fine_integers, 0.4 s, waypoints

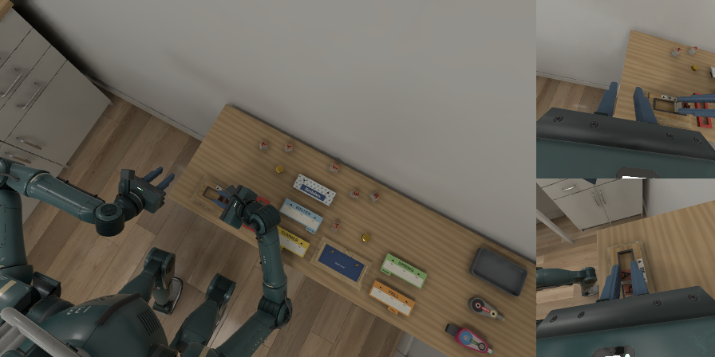R 473 -68 62, 8 75 -66, 99 -11 -1, 18. L 469 90 127, 76 -9 -65, -11 -99 0, 29. Base. Camera 393 -254 1014, 20 8 -98, 38 -92 0
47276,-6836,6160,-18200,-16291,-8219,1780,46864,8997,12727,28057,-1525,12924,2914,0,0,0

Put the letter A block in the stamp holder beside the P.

47274,-6975,5373,-18248,-16373,-8203,1042,46880,9010,12750,28057,-1523,12925,2914,0,0,0
